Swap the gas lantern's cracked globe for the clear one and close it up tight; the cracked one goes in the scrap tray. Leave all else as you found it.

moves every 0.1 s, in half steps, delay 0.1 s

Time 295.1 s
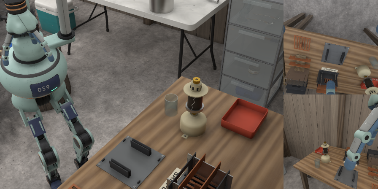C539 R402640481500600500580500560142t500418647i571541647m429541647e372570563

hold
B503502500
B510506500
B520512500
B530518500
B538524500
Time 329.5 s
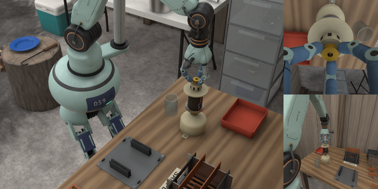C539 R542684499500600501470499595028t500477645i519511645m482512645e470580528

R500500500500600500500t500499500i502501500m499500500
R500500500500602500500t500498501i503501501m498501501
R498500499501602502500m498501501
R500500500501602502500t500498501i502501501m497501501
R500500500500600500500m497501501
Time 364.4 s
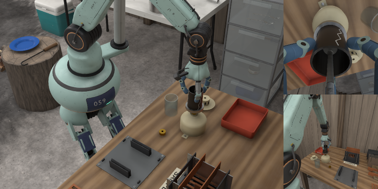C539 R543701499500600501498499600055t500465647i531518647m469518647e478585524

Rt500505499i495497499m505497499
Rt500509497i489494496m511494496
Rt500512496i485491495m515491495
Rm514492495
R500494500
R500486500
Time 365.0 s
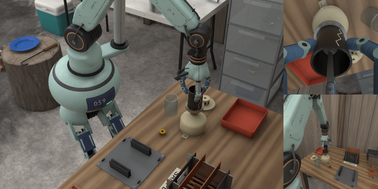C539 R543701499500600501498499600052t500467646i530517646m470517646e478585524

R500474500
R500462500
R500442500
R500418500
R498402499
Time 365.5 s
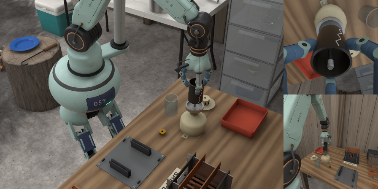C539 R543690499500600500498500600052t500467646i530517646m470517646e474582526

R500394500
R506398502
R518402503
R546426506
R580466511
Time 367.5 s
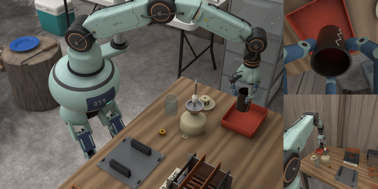C539 R593719509500600501498499600052t500467646i530517646m470517646e513625526

R501560498
R500540500
R500526500
R500514500
R500506500
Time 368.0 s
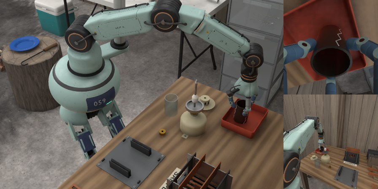C539 R593730509500600500498500600052t500467646i530517646m470517646e515630526

hold
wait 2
R500498500t500505499i493496498m507496498
R500496500t500501500i499500500m501500500
Rt500498500i502501500m498501500
R500496500t500496500i503502500m497502500
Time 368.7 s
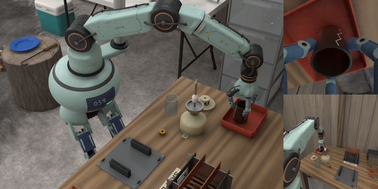C539 R593730509500600500498500600055t500466647i531518647m469518647e515630526

R500484500t500489500i509505500m491505500
R498470499t500482500i515509500m485509500
R498448501t500485500i512507500m488507500
R494430507
R473438530
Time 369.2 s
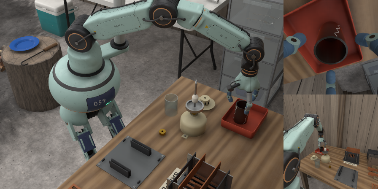C539 R593719509501600500498500600088t500448647i545526647m455526647e513623526

R450460555
R436480570
R432494575
R432500575
R430502574
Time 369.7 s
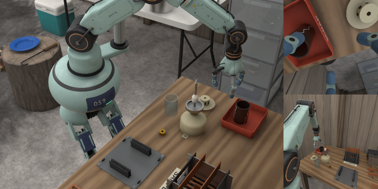C539 R576713527501600500498500600089t500447647i545527647m455526646e502603534

R423502568
R418502559
R410504542
R404506524
R402508502
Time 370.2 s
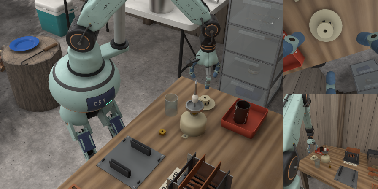C539 R553714540501600500498500600089t500447647i545527647m455526646e490589538

R403510482
R409512463
R414512450
R423510446
R435508449
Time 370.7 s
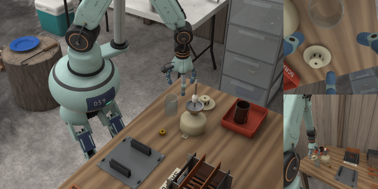C539 R528717530501600501498499600089t500447647i545527647m455526646e478582533

R454506463
R471506476
R487502488
hold
hold
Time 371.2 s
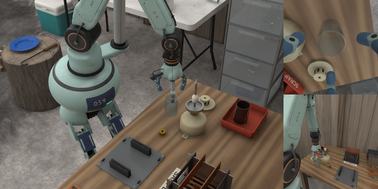C539 R521718524501600501498499600089t500447647i545527647m455526646e474581531

hold
R502510501t500505500i496497500m504497500
R502520501
R502528501t500505500i496497500m504497500
R500534500t500505500i496498500m504498500
R502538501t500505500i496498500m505498500
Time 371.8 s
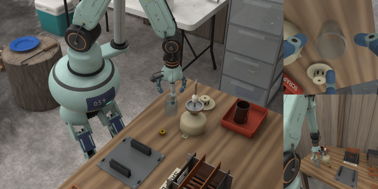C539 R521723524500600501498499600080t500452647i542524647m458524647e479584529

R501536502t500505500i496498500m504498500
R501530502t500505500i496498500m504498500
R500522500t500505500i496498500m504497500
Rt500505500i496498500m504497500
R500502500t500505500i496497500m504497500
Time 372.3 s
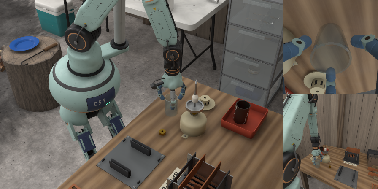C539 R521731524500600501498499600066t500460647i536521647m464521647e485588528

Rt500505500i496497500m504498500
Rt500505500i496497500m505498500
Rt500501500i495498500m505498500
Rt500499500i499500500m504498500
Rm504497500
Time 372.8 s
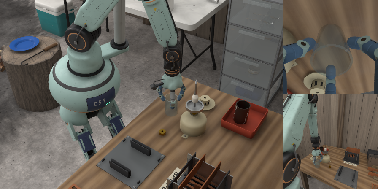C539 R521731525500600501498499600055t500464647i532519647m470517647e485588528

Rt500502500i498499500m501499500
Rt500507499i492495498m506496498
Rt500511497i487492496m511494496
R500498500t500512496i484491494m515492494
R500486500i485491495m514492495
R500470500
R500444500
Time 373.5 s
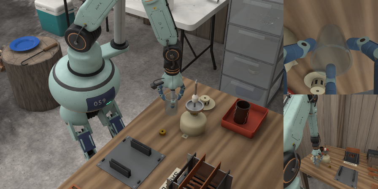C539 R522728524501600501498499600052t500466646i530518646m472516646e482586529

R498420499
R498404499
R499398502
R499394502
R500396500
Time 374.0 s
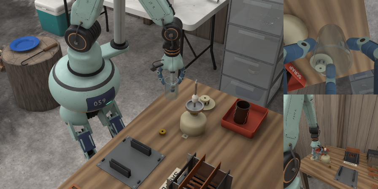C539 R521702524501600500498500600052t500466646i530518646m472516646e462575535

R501398498
R503396497
R509396488
R518402478
R533414461
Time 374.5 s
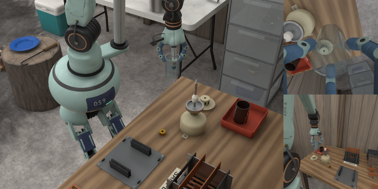C539 R523673522501600500498500600052t500466646i530518646m472516646e447570539

R545428448
R557450435
R564470426
R561494427
R553510436
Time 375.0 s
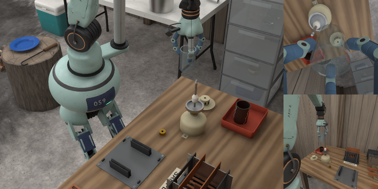C539 R538662504500600501498499600052t500466646i530518646m472516646e460574533

R533522461
R514526485
R503518497
hold
hold
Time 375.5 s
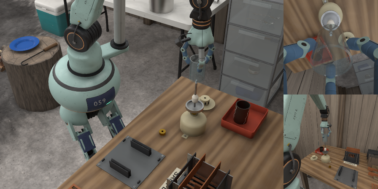C539 R543667499500600501498499600052t500466646i530518646m472516646e466577530

hold
R499510502
R499524502
R499544502
R499560502
R501576502m514494495
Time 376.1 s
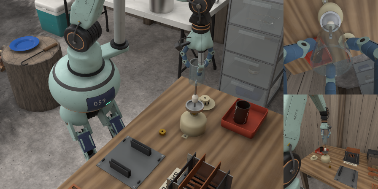C539 R543674500500600501498499600052t500466646i530518646m472516646e468578529

R500584500
R500580500
R500568500
R500550500
R500530500
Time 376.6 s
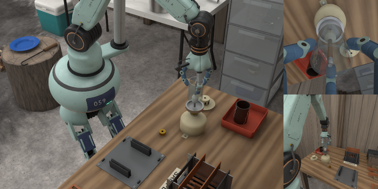C539 R543695500500600501498499600052t500466646i531518646m472516646e476583526

R499512502
hold
hold
hold
R501504498
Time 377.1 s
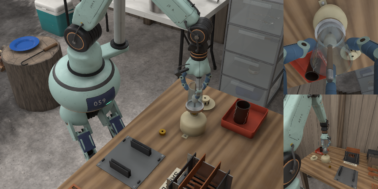C539 R543697500500600501498499600052t500466646i531518646m472516646e476584525

R501506496
R501508496
R500510500
R500512500
R500512500
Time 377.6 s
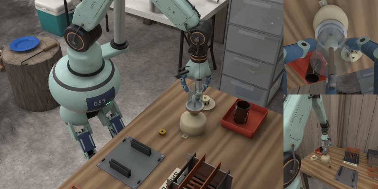C539 R543700499500600501498499600052t500466646i531518646m472516646e477585525

R500510500i485492495m513492496
R500508500
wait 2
Rt500508498i489494497m510495497
Rt500503499i496498499m504498499
R500498500t500499500i501500500m499501500
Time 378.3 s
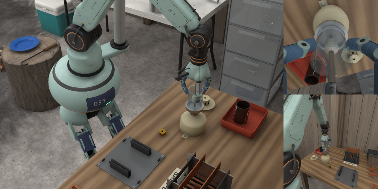C539 R543702499500600501498499600052t500466646i530519646m472516646e478585524

R500496500t500497500i503501500m497502500
R500484500t500495500i504502500m496502500
R500468500t500489500i509505500m490506500
R500444500t500492500i506503500m492505500
R499424502
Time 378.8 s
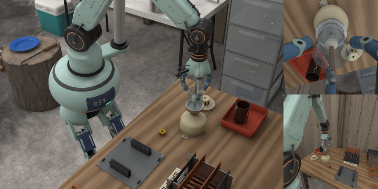C539 R543694499500600500498500600071t500456646i538523647m463521647e475583526

R501410504
R505408512
R520436543
R534470573
R542498590
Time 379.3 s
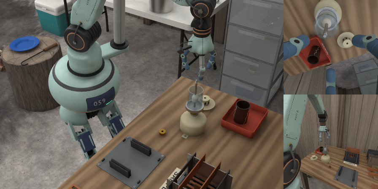C539 R547675508501600500498500600074t500455646i539523647m461522646e470578531

R541518592
R537538585
R535554576
R530570564
R524582550
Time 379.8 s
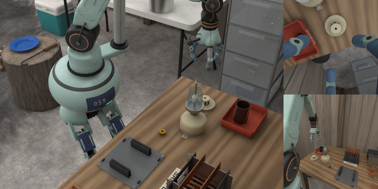C539 R557687531500600500498500600074t500455646i539523647m461522646e480583537

R517594536
R511598522
R505602512
R501600504
R500596500
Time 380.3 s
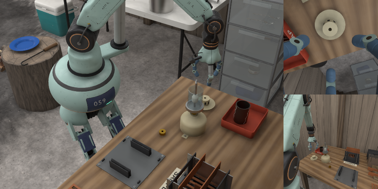C539 R559714537500600500498500600074t500455646i539523647m461522646e494593537

R500586500
R500562500
R500540500
R501518498
hold
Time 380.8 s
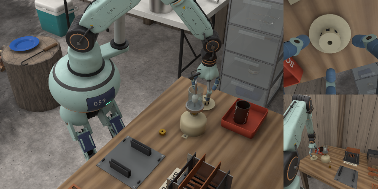C539 R559729537500600501498499600074t500455646i539523647m461522646e501601536

hold
hold
R500510500t500505500i496497500m504497500
R500520500
R500530500t500505500i496497500m504498500
R500536500t500505500i496497500m504498500
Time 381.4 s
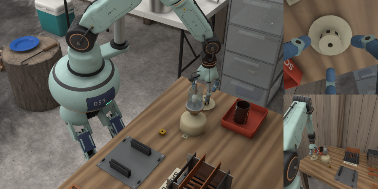C539 R559731537500600501498499600068t500458646i536521647m464521647e502602536

R500534500t500504500i496497500m504498500
R501524498t500504500i495498500m504498500
R501512498t500505500i495498500m504498500
R500504500i495498500m504498500
Rt500504500i496497500m504497500
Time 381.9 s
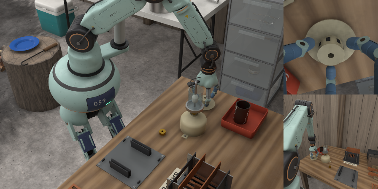C539 R560739536500600501498499600053t500466646i530517647m470518647e505607535

Rt500504500i496497500m504497500
Rt500504500i496497500m504498500
Rt500504500i496498500m504498500
Rt500504500i495498500m504498500
Rt500504500i495498500m504498500
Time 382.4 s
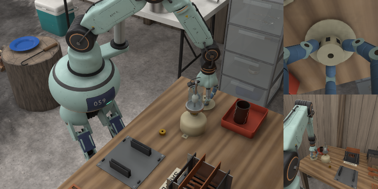C539 R559739536500600501498499600041t500471646i524514647m475514647e505607535

Rt500499500i500499500m504498500
Rm504498500
Rt500505498i493495497m505497498
Rt500511497i486492495m511494495
R500498500t500511497i486493495m511494495
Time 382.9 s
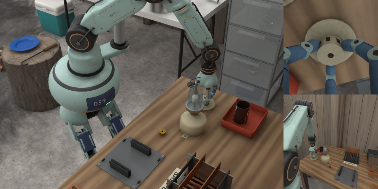C539 R559739536500600501498499600036t500472646i523513647m479512647e505607535

R500484500i487493495m511494495
R500466500
R500440500i488492494
R498416499i487491494m512494495
R498398499t500511496i485490493m514493494
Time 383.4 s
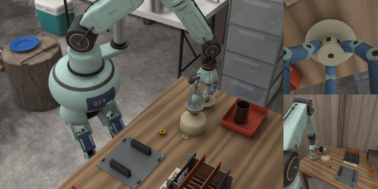C539 R560732536501600501498499600035t500474646i522513647m479512646e502602536

R498392499t500512495i484490492m515493493
R500392500t500513495i483490491m516492492
R500392500
R496392493
R492394483500496500500
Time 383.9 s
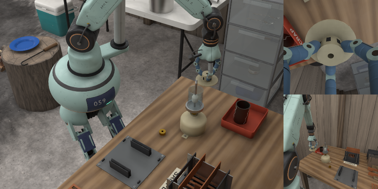C539 R559702536501600500498500600034t500474646i522513646m479512646e488588538

R486400469499492502500
R479408455499488502500
R471422438500482500500
R465438424500478500500m516493493
R460458412499476502500
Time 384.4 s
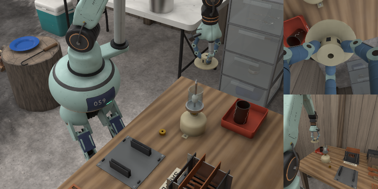C539 R554674524501600500486500599034t500474646i522513646m479512646e471578535

R457474406499474502500
R460494410500476500500
R463510422500478500500
R476522450498486499500
R490528477
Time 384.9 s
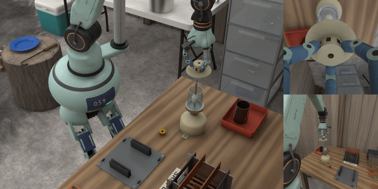C539 R543671500501600501465499594034t500474646i522513646m479512646e467577530

R497518495
R500506500
hold
Rm516494493
R500502500
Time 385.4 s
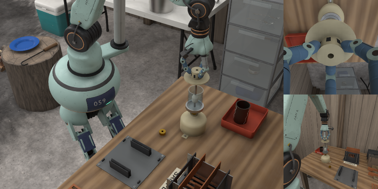C539 R543674499501600500464500593034t500474646i522513646m479512646e467578529

R501510502
R500520506
R501530504
R502534501
R500538500
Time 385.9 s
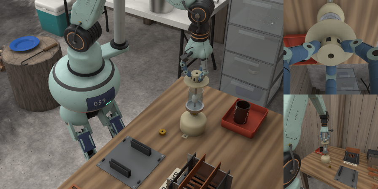C539 R543681500501600500464500593034t500474646i522513646m480512646e469579529

R499534502
R500530500
R500522500
R499518502
R499516502
